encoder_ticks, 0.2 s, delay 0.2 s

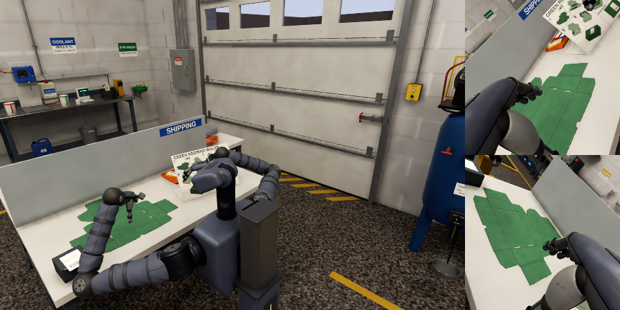R joints 95 66 -63 120 93 -66 19, 482 -180 1031, 20 17 -97, 74 62 26, 96, tips 15 -12 123, 21 106 124, 4 106 125, -13 107 122, -28 104 102. L joints 66 48 -23 121 80 -92 18, 482 181 1031, 20 -16 -97, -74 62 -26, 96, tips 15 12 123, 21 -106 124, 4 -106 125, -13 -107 122, -28 -104 102. Torso joints 528. Base. Camera -610 620 1739, 65 -65 -38, -71 -70 -2
3133,2795,1332,3418,3103,1292,2268,96,15,-12,123,21,106,124,4,106,125,-13,107,122,-28,104,102,2801,2591,1790,3420,2955,1002,2256,96,15,12,123,21,-106,124,4,-106,125,-13,-107,122,-28,-104,102,528,0,0,2048

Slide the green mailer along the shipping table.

3133,2796,1332,3418,3103,1292,2268,47,70,91,82,27,145,96,4,150,105,-17,135,108,-37,117,92,2802,2591,1790,3421,2955,1002,2257,96,15,12,123,21,-106,124,4,-106,125,-13,-107,122,-28,-104,102,528,0,0,2048
